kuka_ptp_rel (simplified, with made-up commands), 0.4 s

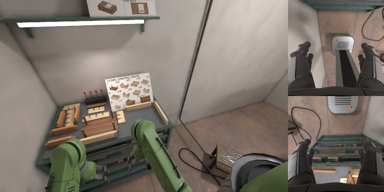R joints -17 -48 93 73 105 165 32, 373 -108 156, 0 0 -100, 0 100 0, 126, tips 18 -74 147, 18 74 147, -18 74 147, -18 -74 147. L joints -11 -56 96 77 110 160 -150, 360 144 156, 0 0 -100, 0 -100 0, 126, tips 18 74 147, 18 -74 147, -18 -74 147, -18 74 147. Torso joints 795. Base. Head -18 37. Camera 114 -27 776, 76 -25 -60, -31 -95 0

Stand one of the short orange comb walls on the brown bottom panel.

R: PTP_REL {A1 0.07, A2 0.25, A3 -0.87, A4 0.54, A5 0.34, A6 -0.36, A7 0.27}
L: PTP_REL {A1 0.05, A2 -0.50, A3 0.35, A4 -0.51, A5 1.92, A6 -2.13, A7 1.87}
SET_torso({t1 35.8})
